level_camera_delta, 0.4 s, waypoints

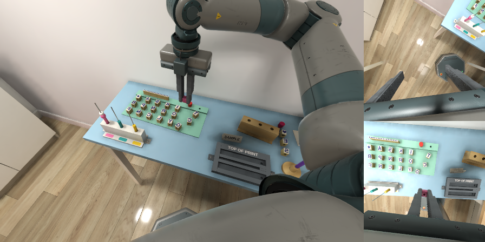R 12 366 373, 1 100 -1, 93 -1 -38, 16. L -556 243 114, 0 100 0, 94 0 35, 128. Base. Camera 633, 0 80 60, 100 0 0

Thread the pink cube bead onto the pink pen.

R325500523501491502494 L500500499500500500500 B500500500
